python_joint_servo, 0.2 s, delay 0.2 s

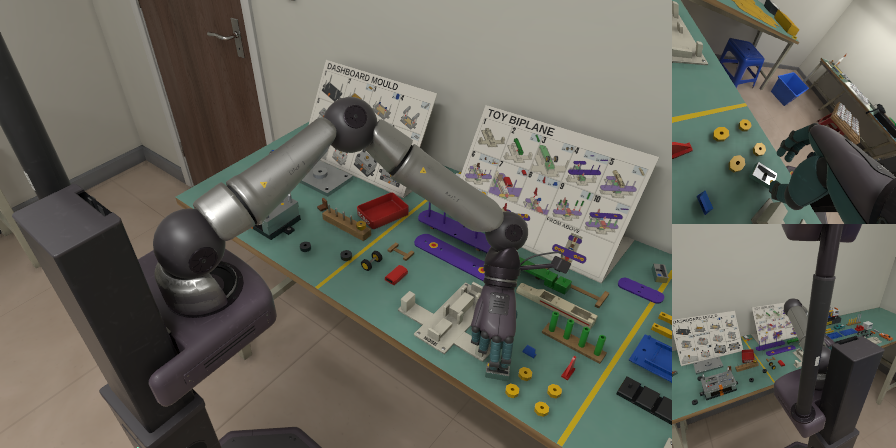R joints 11 75 -47 71 12 63 109, 410 -404 66, -3 -2 -100, -89 -46 4, 35, tips 15 22 124, 24 72 125, 6 72 125, -10 40 66, -22 39 60. Torso joints 751. Base. Camera -234 -682 941, 53 57 -63, 69 -72 -8
arm.servo_j([0.194, 1.304, -0.821, 1.246, 0.211, 1.100, 1.907])
arm.gripper.move(0.035)
arm.move_thumb(0.015, 0.022, 0.124)
arm.move_index(0.024, 0.072, 0.125)
arm.move_middle(0.006, 0.072, 0.125)
arm.move_ring(-0.010, 0.040, 0.066)
arm.move_little(-0.022, 0.039, 0.060)
torso.move(0.751)
base.move(0.000, 0.000, 0.000)

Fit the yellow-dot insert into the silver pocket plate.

arm.servo_j([0.217, 1.384, -0.797, 1.198, 0.230, 1.070, 1.937])
arm.gripper.move(0.026)
arm.move_thumb(0.015, 0.027, 0.124)
arm.move_index(0.024, 0.067, 0.125)
arm.move_middle(0.006, 0.067, 0.125)
arm.move_little(-0.021, 0.039, 0.060)
